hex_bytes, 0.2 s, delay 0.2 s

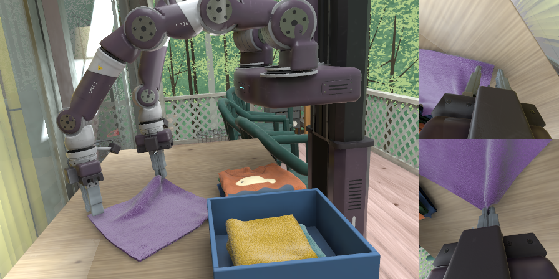R -165 322 869, 9 99 -7, -100 9 4, 4. L -318 351 739, 6 100 -7, -61 9 79, 36. Base. Camera 373, -2 26 97, 100 8 0

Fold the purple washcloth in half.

800800800800800800FFF7FF8098178008008009E6800800800
